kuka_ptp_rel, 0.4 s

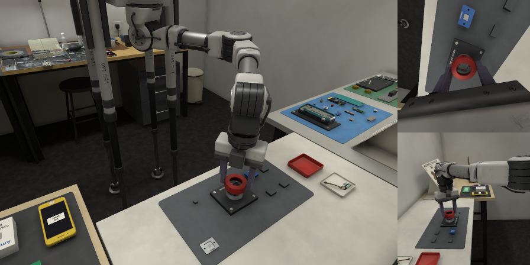R joints -37 91 93 77 89 88 -168, 847 -18 58, 0 1 -100, 79 61 1, 55. Torso joints 614. Camera 1180 -348 487, -71 46 -54, 52 85 4

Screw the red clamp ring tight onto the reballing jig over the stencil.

PTP_REL {A1 0.03, A2 -0.32, A3 0.25, A4 -0.07, A5 0.25, A6 -0.31, A7 0.03}
GRIP(46.6)
